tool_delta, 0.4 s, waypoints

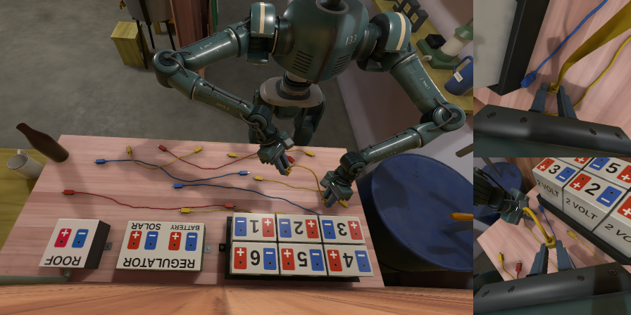R 201 638 324, 51 76 -40, -61 -1 -79, 16. L 409 806 268, -9 93 -35, -15 33 93, 20. Base. Camera 836, 5 87 49, 100 -6 0

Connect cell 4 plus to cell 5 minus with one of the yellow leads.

R500500500500500500484 L501500502500500499480 B500500500
